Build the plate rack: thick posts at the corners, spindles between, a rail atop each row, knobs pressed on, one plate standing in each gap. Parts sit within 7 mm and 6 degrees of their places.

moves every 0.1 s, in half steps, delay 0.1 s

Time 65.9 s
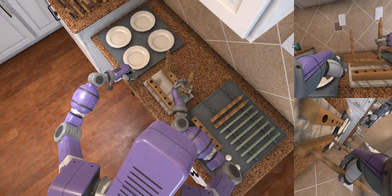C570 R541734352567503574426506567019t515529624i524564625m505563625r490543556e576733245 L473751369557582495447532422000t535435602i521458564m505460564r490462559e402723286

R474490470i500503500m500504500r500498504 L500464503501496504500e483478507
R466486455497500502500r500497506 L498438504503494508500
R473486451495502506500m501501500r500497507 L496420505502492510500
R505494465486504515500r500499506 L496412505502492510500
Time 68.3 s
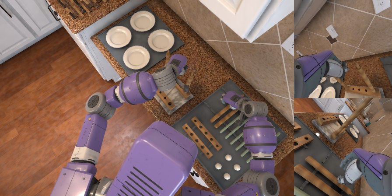C570 R597757332519598505438508578026t515526624i524568625m507568625r490541566e598708240 L531702355512598517462520410000t535435602i521458564m505460564r490462559e448691310

R519536509484504516500 L548502488502496506500
R509520506 L526500492
hold
R502502499499500498500
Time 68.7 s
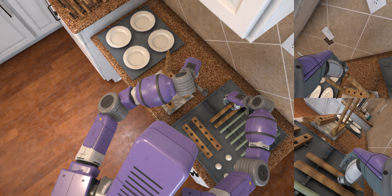C570 R601764333506600493438509578026t515526624i524568625m507568625r490541566e593709250 L542703352507598518464519408000t535435602i521458564m505460564r490462559e460687308

L500500500500500500500
hold
hold
R500502500 L500514500
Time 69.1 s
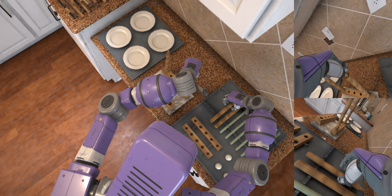C570 R601764333506599492438510578026t515526624i524568625m507568625r490541566e593709250 L542703352507598518465519408000t535435602i521458564m505460564r490462559e460687308

R500504500 L499530498
R500510500 L499546498
R500512500 L499550498
R500514500 L499554498
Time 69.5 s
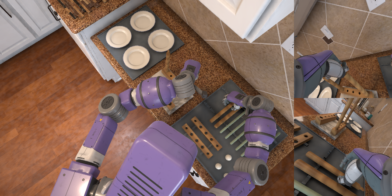C570 R601765333507599492439510578026t515526624i524568625m507568625r490541566e592709250 L542708352507598518464519409000t535435602i521458564m505460564r490462559e459691308

R500514500501502502500 L499556498
R500516500 L498566501m501500501
R501516502 L500562503e492526496
R501512502 L498552501i499500500e492518496
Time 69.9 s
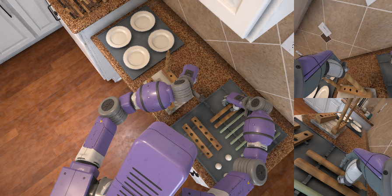C570 R601768333506600493439509579026t515526624i524568625m507568625r490541566e592711250 L542717351508598519464520409000t535435602i521458563m505459563r490462559e458697307

R501508502 L497544500m500501501
hold
Li500501501
R502502503t500501501i500498500m500497500
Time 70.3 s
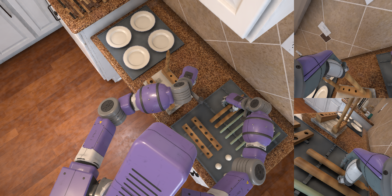C570 R601770332506600493439509579026t515527624i524568625m507568625r490541566e591711251 L542719351508598520465522409000t535435602i520457563m507459564r490462559e457697306

Rt500503501i500496500m500495500
Rt500504500m500495500 Lm499501500
Rt500505500i500496500m500495500
Rt500505500i500496500m500499500 Lm498502500
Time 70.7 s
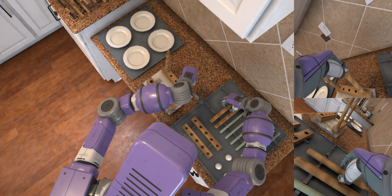C570 R601770332506600493439509579020t515529625i524565625m507564626r490541566e591711251 L542719351509597521465522409000t534435602i519458563m507459564r490462559e457698306

Rt500502500i500496500
Rt500502499i499500500m500497499 Li501502501
Rt501506498i499498499m499494498r500500499 Lm498501500
Rt501511496i499496498m499493497r500500497
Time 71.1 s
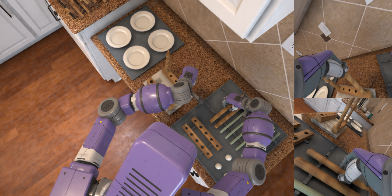C570 R601770332506600493439509579017t515531625i524563626m507563626r490541566e591711251 L542719351509597521465523409000t534435602i519458564m506460564r490462559e457698306

Rt501512496i499495498 Li502501500m498501499
R501500504t501511497m500493498r500500497 L498538504
R501490504m500493498r500500497 L498520504
R501474504 L497498502i502501500
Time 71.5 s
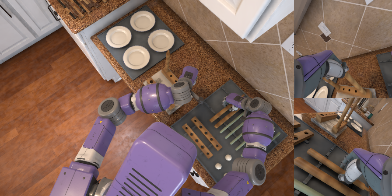C570 R601769332506600493439509579015t515532624i523562625m506562626r490541563e591711251 L542719351508598521465522409000t534435602i520458564m506460564r490462559e457697306

R490456502502500496500r500500497 L491462504496502501500
R476444500509498491500 L479432508496502498500i502500500m498500499
R454438498517496486500r500501497 L449430514497504492500i500499500m500499500
R433440498524494478500e531488447 L421450519498508490500m501499500e418492519
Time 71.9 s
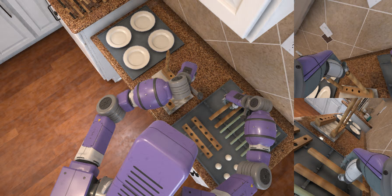C570 R598760333511599497439509579015t515532624i523562625m506562626r490541559e594709247 L539710352509598518464520409000t535435602i522459564m504461563r490462559e456694308

R421442499527492476500 L402470527496510488500i499500500
R416442498529492475500t500511497r500501498 L393476532495510486500m501500500
R420442498529492475500 L394490530494510485500
R417444497529492475500 L393504532497510485500
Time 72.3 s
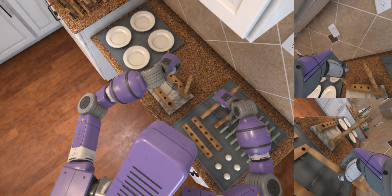C570 R582747333528594518436505577015t515532624i523562625m506562626r490542557e600707237 L519703358519597515459521411000t535435602i521458563m505460564r490462559e437694310

R417448497527492476500 L394518533497510485500e395526476
R416456495527492476500 L397526531497510485500e403522470
R411466492529492475500 L394530533495510486500
R410476490529492475500 L397530531495510486500
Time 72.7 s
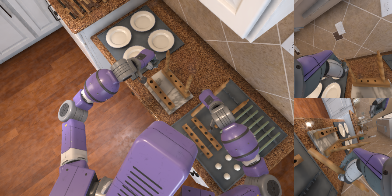C570 R565736333543582538433501574015t515532624i523562625m506562626r490542556e600708236 L497707364531595510455524414000t535435602i521458563m505460564r490462559e415700305

R409482488529494475500 L399534530497510485500
R408486487528494473500 L406540527497510485500
R405486486528492473500 L425556521497510485500
R407488490529492475500 L448570512497510485500
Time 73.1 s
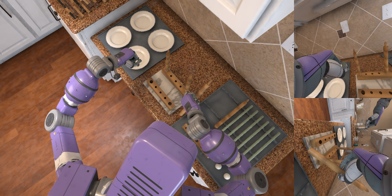C570 R546731331554563556429499570015t515532624i523562625m506562626r490542556e593716241 L477714370541591505452527417000t535435602i521458563m505460564r490462559e399704297

R408492501530494474500 L471590504497510485500
R413494515530494474500 L490602497495510486500
R416500530529494472500e433536544 L501612492495510486500
R420504542529492472500 L504610492498508487500
